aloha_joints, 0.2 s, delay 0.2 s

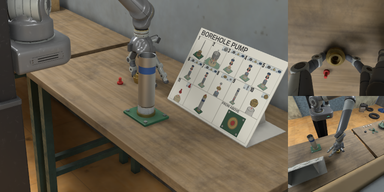R joints -49 64 -51 110 58 54 29, 555 71 29, 0 0 -100, 3 -100 0, 60, tips 0 -43 176, 30 124 157, 0 40 178, -30 125 157. Torso joints 794. Base. Camera -523 -1358 806, 55 71 -44, 80 -60 2
[-0.853, 1.115, -0.882, 1.919, 1.015, 0.948, 0.512, 0.40, 0.000, -0.043, 0.176, 0.030, 0.124, 0.157, 0.000, 0.040, 0.178, -0.030, 0.125, 0.157, 0.794, 0.000, 0.000, 0.000]

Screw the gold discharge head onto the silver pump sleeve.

[-0.854, 1.115, -0.882, 1.920, 1.015, 0.948, 0.512, 0.26, 0.000, -0.031, 0.174, 0.030, 0.119, 0.162, 0.000, 0.021, 0.174, -0.030, 0.119, 0.162, 0.794, 0.000, 0.000, 0.000]
